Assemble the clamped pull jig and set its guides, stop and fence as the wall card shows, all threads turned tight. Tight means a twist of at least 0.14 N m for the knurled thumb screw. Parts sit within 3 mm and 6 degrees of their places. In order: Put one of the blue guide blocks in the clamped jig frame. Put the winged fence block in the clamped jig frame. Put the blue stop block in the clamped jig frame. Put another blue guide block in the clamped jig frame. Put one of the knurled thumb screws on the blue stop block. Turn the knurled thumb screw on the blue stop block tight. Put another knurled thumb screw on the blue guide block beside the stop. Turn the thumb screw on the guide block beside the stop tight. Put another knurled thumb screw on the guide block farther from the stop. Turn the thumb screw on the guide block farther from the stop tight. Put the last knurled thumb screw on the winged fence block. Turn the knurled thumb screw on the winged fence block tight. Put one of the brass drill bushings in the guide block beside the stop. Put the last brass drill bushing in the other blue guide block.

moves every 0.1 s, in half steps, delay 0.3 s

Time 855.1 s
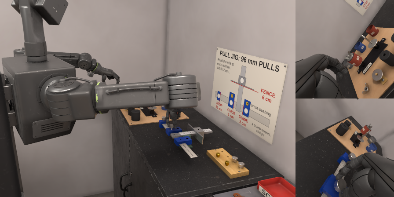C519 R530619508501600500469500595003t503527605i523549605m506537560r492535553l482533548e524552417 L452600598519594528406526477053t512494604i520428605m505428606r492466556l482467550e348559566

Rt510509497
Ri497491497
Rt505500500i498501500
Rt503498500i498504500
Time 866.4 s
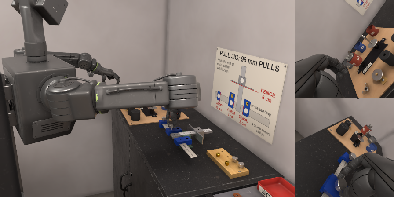C519 R530619507501600500469501595002t504530604i520552605m506537559r492534553l482534547e524552417 L452600598519594528406526477053t512494604i520428605m505428606r492466556l482467550e348559566

Rt508511497
Rt505498500i499504500
Rt504496500i498506500
Rt502496500i499506500
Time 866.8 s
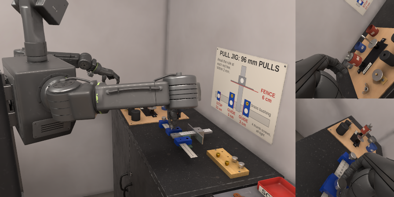C519 R530619507501600500469501595006t509526604i514554605m506537559r492534553l482534547e524552417 L452600597519594528406526477053t512494604i520428605m505428606r492466556l482467550e348559566

Rt495499500i505503500
Rt489503500i511498500
Rt486506500i513494500
Rt491507500i509493500
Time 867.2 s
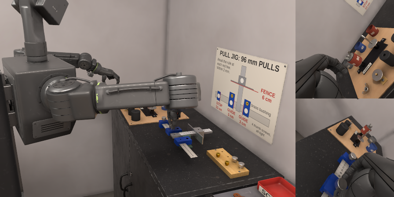C519 R530619507501600500469501595013t513522605i512559606m506537559r492534553l482534547e524552417 L452600598519594528406526477053t512494604i520428605m505428606r492466556l482467550e348559566

Rt499508499i502492499
Rt506511499i496491498
Rt508511498i494490497
Rt509506499i496493498
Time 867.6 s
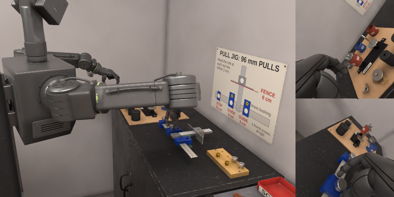C519 R530619508501600500469501595007t499526605i526555606m506537559r492534553l482534547e524552417 L452600598519594528406526477053t512494604i520428605m505428606r492466556l482467550e348559566

Ri496494498
Rt509505499i496494498
Rt510506498i495494497
Rt510507498i495493498
